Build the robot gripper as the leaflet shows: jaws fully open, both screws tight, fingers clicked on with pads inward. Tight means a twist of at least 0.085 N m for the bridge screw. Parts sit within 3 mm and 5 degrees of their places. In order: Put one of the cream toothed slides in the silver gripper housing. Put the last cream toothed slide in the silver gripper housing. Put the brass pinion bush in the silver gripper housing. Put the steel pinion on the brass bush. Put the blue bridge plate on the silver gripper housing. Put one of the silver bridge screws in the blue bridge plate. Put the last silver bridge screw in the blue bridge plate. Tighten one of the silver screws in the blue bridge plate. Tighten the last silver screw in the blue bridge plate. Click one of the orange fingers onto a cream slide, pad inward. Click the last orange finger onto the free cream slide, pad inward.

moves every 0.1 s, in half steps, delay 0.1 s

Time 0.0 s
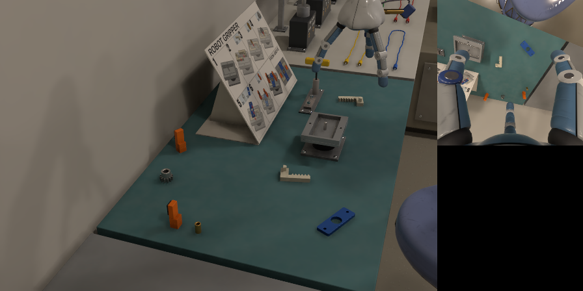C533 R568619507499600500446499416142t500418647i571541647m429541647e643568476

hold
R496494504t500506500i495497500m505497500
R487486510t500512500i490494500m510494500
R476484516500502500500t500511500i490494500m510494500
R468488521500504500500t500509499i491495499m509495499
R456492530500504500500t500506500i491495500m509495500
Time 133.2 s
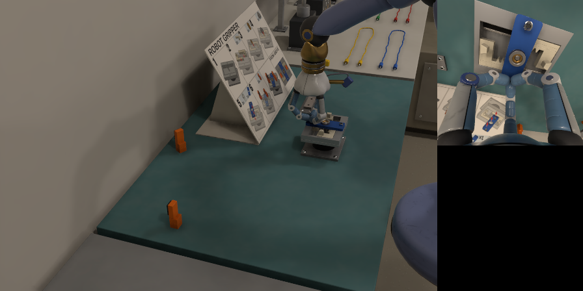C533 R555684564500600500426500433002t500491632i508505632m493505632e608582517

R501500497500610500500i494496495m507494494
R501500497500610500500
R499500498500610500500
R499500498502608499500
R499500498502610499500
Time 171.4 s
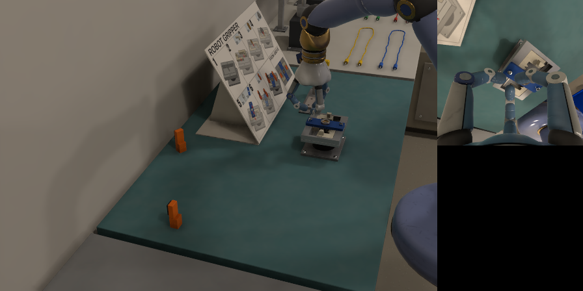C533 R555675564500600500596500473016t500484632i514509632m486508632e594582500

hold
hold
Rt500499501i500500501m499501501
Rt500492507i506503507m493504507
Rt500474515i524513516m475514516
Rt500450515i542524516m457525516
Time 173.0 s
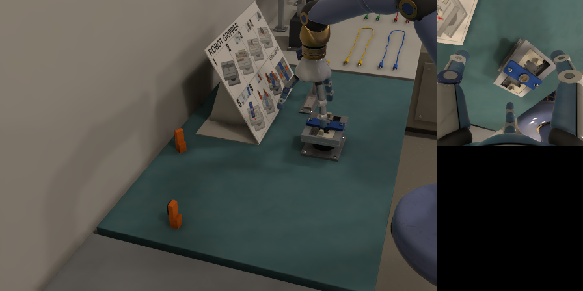C533 R555674564500600500597500474142t500422647i569540647m431540647e594582499

R439490439499470503500t500509500i490494500m510494500
R425488425499462503500t500506500i491495500m509495500
R419488419501460504500t500505500i491494500m509495500
R419486417501460504500t500504500i491494500m509495500
R417486416501458504500t500505500i491495500m509495500
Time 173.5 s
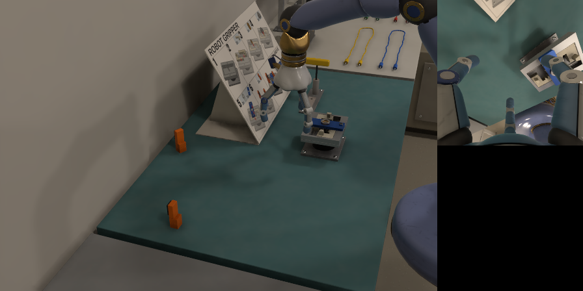C533 R536672545498600500600502506110t500436647i554531647m446531647e592581492

R415488414499458503500t500507500i490495500m509494500
R417488416501458502500t500508500i490495500m510494500
R417486416502458503500t500508500i490494500m510494500
R417486416502460506500t500508500i490494500m510494500
R417488416501460504500t500508500i490494500m510494500
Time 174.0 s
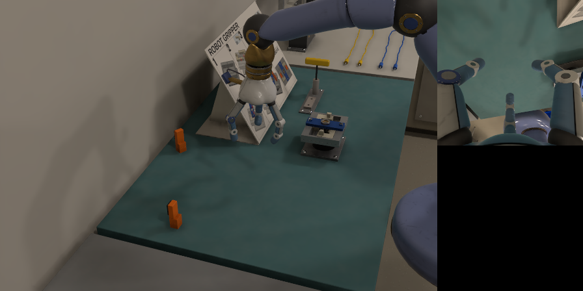C533 R513668521495600501589504545082t500446647i540523647m459523647e585586486

R417488416501458504500t500508500i489494500m511494500
R418488418502458503500t500510500i489494500m511494500
R417488416503458505500t500512500i490494500m510495500
R415490414503458505500t500512500i495497500m505497500
R417498416502460503500t500513500i497498500m504498500
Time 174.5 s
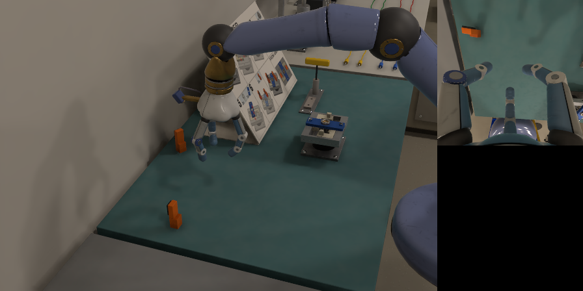C533 R490664498492600501565504576049t500461647i525515647m474515647e572598481

R417510420502462503500t500504499i495497498m506497498
R434540438501470504500t500510496i485491493m516491493
R453568461501480504500t500504500i500500499m500500499
R473566484t500508498i494497498m506497498
R488554496t500497502i508505504m492504504
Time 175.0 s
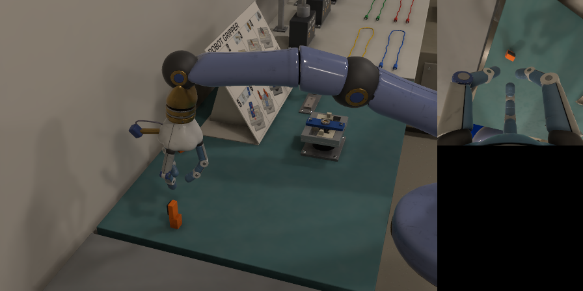C533 R472674482490600500542504591028t500474645i517510644m483510644e559619478

R497528502t500499501i505503502m494503502
Ri506503502
hold
R500500500500498500500
hold
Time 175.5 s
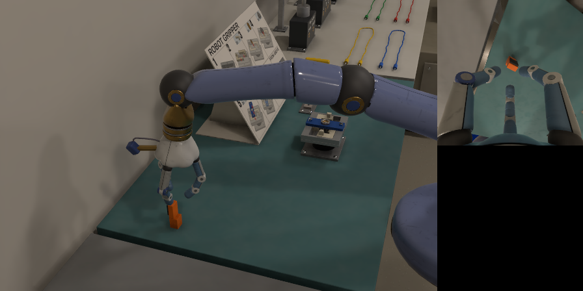C533 R471679482489599500542504591037t500473647i523513646m477513646e559619478

R501500502500500500500
hold
hold
R491510501501498502500
R482524502501496504500
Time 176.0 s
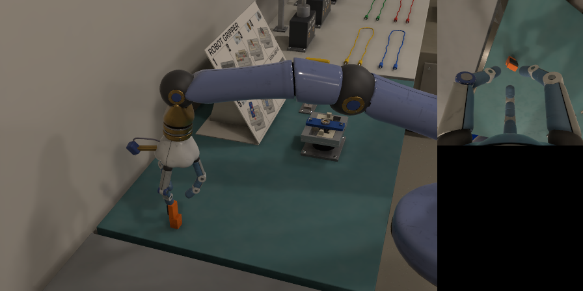C533 R471679482489599500541504591038t500473647i523513646m476514646e559620478

R485534503499496503500
R492536503
R496532501
R497522499
R500510500
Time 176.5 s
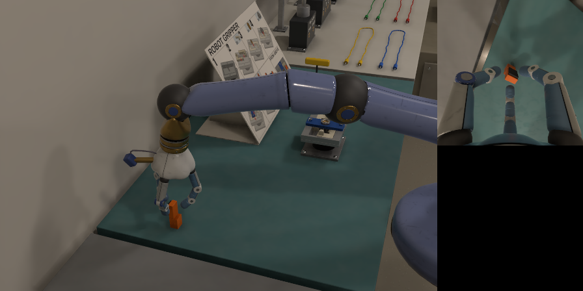C533 R468688482488599500539505592038t500473647i523513646m476514646e557624479

hold
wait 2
R500500500
Rt500505500i496498500m504498500
hold
Rt500505500i496498500
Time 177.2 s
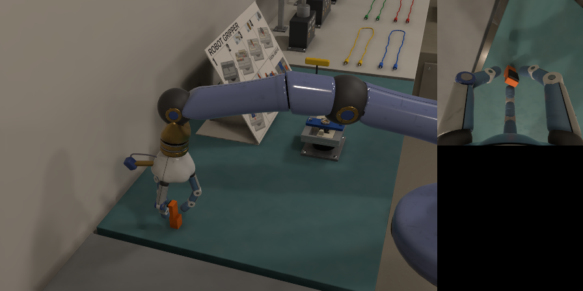C533 R468689482488599500539505592034t500476647i522513646m478513646e557624478

Rt500505500i496498500m504498500
Rt500505500i496498500m504498500
Rt500505500i496498500m504498500
Rt500505500i496498500m504498500
Rt500505500i496498500m504498500
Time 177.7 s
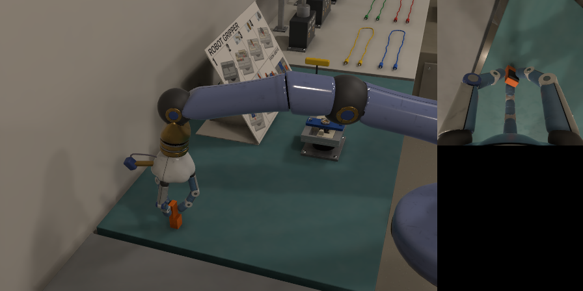C533 R468689482488599500539505592021t500483647i516510647m483510646e557624478

Rt500505500i496497500m504498500
Rt500503500i500499500m500499500
Rt500505497i492495496m507495496
Rt500511493i484492490m515491491
Rt500514491i479489486m521489487
